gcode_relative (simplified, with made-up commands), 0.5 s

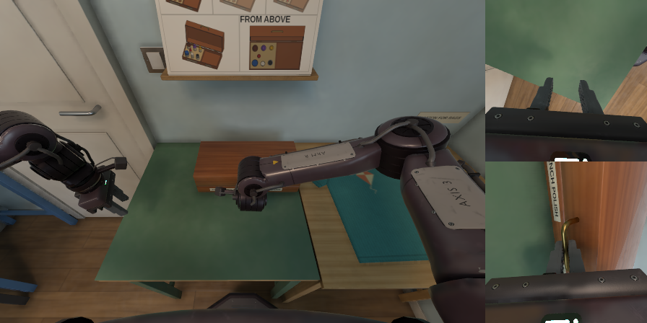R 506 -19 871, 65 0 -76, 76 1 65, 8. L 397 357 944, 5 -13 -99, -94 -35 0, 40. Base. Head 0 48. Camera 134 3 1431, 67 0 -75, 0 -100 0

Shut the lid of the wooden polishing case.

T1 G91 G1 X-0.3 Y0.0 Z-0.1 A0.4 B0.5 C-0.4 S19.6
